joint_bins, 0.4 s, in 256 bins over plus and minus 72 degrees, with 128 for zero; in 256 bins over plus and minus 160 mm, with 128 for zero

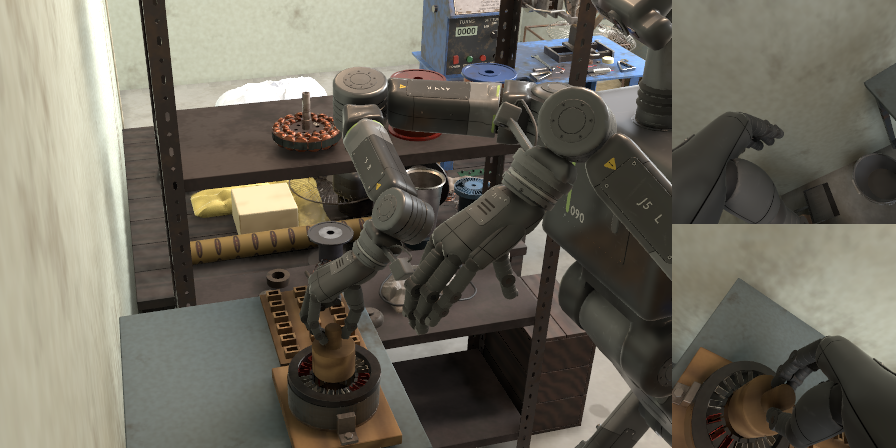R joints 93 32 -104 117 49 -86 104, 452 -99 150, 0 -1 -100, 97 -23 0, 18, tips 15 30 124, 24 64 125, 7 64 125, -10 42 56, -22 42 51. L joints 105 55 -63 113 82 -103 54, 424 240 431, 0 0 -100, -100 0 0, 96, tips 15 12 123, 21 -106 124, 4 -106 125, -13 -107 122, -28 -104 102. Torso joints 349. Camera 806 901 964, -29 -81 -50, -94 34 0

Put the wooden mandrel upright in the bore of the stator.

126 128 127 128 126 129 129 9 128 128 128 128 128 128 128 128 128 128 128 128 128 128 128 128 128 128 128 128 128 128 255 128 128 128 128 128 128 128 128 128 128 128 128 128 128 128 128
